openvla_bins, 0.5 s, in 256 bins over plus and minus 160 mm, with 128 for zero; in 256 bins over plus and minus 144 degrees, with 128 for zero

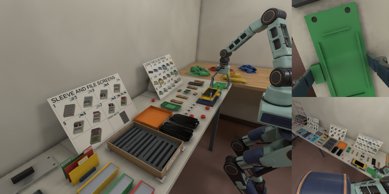R 639 -94 1332, 4 89 45, -79 -25 56, 111. Base. Camera 1360, -5 -90 -44

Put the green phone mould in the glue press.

121 75 98 128 128 128 189 128 128 128
